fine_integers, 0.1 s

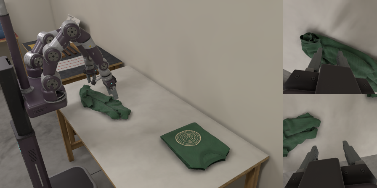R 398 -252 259, 18 -3 -98, -5 -100 3, 73. L 471 299 102, -1 0 -100, 51 -86 -1, 44. Base. Camera -229 -1668 1137, 44 75 -50, 84 -54 -6
39796,-25199,25898,30979,-776,2814,7305,47087,29850,10248,-30264,-8287,175,4392,0,0,0

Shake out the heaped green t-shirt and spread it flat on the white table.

38938,-21384,25013,31192,431,2496,7305,47324,29388,10315,-30912,-5830,183,4392,-1,3,-1
